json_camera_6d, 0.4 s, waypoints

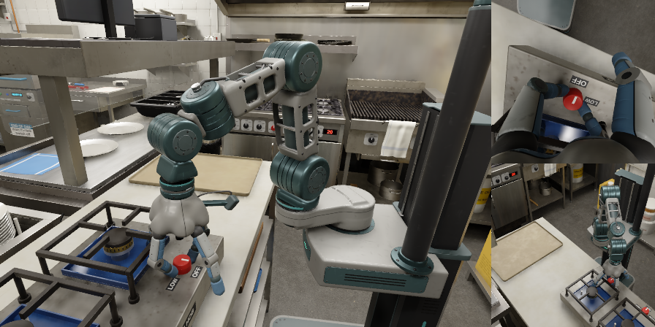R -126 198 579, -4 92 38, -60 28 -75, 26, tips 0 -23 155, 97 0 156, 0 22 156, -98 0 156. Base. Camera 1400, 2 -92 -39
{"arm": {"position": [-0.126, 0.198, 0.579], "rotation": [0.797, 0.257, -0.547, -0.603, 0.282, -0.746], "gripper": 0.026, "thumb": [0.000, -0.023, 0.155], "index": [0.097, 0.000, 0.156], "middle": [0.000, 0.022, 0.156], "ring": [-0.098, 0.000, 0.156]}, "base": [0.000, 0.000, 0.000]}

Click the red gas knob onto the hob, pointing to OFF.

{"arm": {"position": [-0.126, 0.209, 0.584], "rotation": [0.803, 0.248, -0.542, -0.596, 0.300, -0.745], "gripper": 0.011, "thumb": [0.000, 0.011, 0.133], "index": [0.097, 0.000, 0.156], "middle": [0.000, -0.027, 0.114], "ring": [-0.098, 0.000, 0.156]}, "base": [0.000, 0.000, -0.001]}
